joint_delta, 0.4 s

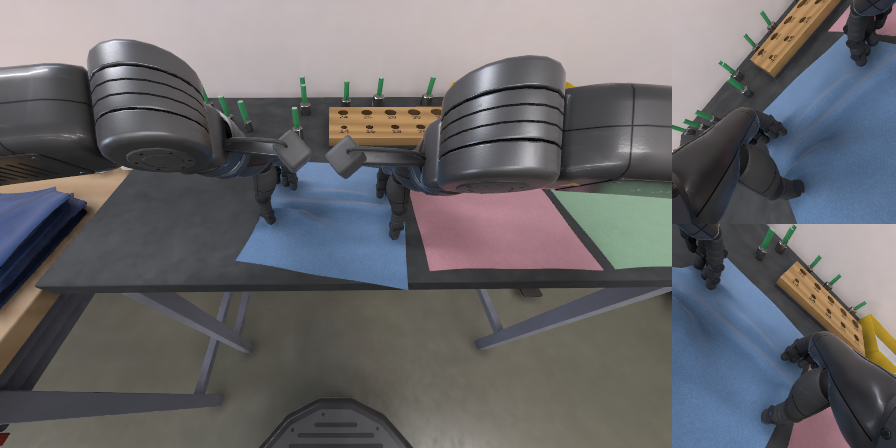R joints 130 38 -89 124 -107 87 -97, 508 -88 15, 1 0 -100, 100 6 1, 75, tips 15 2 126, 21 90 127, 4 95 125, -13 93 122, -27 94 107. L joints 134 42 -95 120 76 -74 67, 530 96 15, 0 0 -100, -96 26 0, 70, tips 15 -8 125, 21 -92 127, 4 -95 125, -12 -94 121, -28 -95 107. Torso joints 75. Base. Head 0 31. Camera 261 0 296, 61 0 -79, 0 -100 0

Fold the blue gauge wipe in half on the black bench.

R499501498502493499502480t500512500i500496500m500497500r500496500l500498501 L498500498501494502502479t500485498i500508499m500507500r500507500l501506502 E500499
